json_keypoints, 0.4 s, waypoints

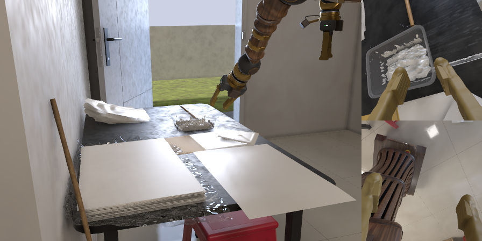R 327 -169 262, 0 0 -100, 0 -100 0, 100. L 646 46 101, 62 -30 -73, -69 -65 -31, 36. Camera 177 1110 345, 50 -83 -26, -86 -51 -2
{"right": {"points": [326.9, -169.1, 382.3, 326.7, -109.3, 262.2, 326.7, -229.3, 262.4]}, "left": {"points": [572.3, 82.5, 188.3, 627.1, 27.8, 92.5, 665.5, 64.1, 109.8]}}

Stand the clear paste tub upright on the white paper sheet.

{"right": {"points": [326.8, -169.3, 382.2, 326.7, -109.4, 262.1, 326.7, -229.4, 262.3]}, "left": {"points": [607.3, 53.9, 137.9, 661.7, -0.2, 41.5, 699.8, 36.7, 58.3]}}
